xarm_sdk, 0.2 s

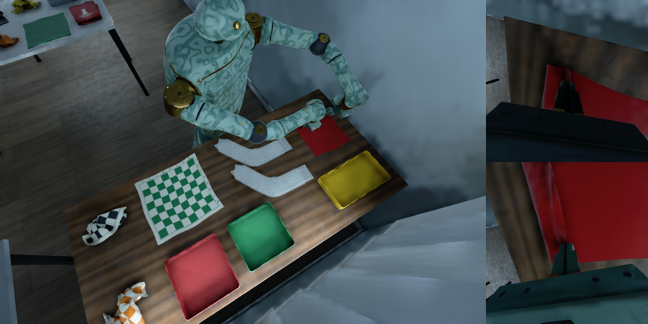R 491 177 44, -8 30 -95, 88 -43 -21, 2. L 565 318 43, -31 14 -94, 85 -40 -34, 2. Base. Camera 587 -554 1005, -24 35 -91, 83 56 0
right.set_servo_cartesian([491.5, 177.0, 43.9, -167.7, -13.4, 60.9])
right.set_gripper_position(16)
left.set_servo_cartesian([565.3, 318.1, 43.4, -160.2, 0.3, 64.7])
left.set_gripper_position(18)
base.move(0.0, 0.0, 0.0)

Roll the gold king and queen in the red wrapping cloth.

right.set_servo_cartesian([490.6, 176.9, 26.2, -167.0, -13.6, 60.8])
right.set_gripper_position(27)
left.set_servo_cartesian([565.0, 318.6, 25.4, -158.3, -0.1, 64.7])
left.set_gripper_position(27)
base.move(-0.1, -0.1, 0.0)
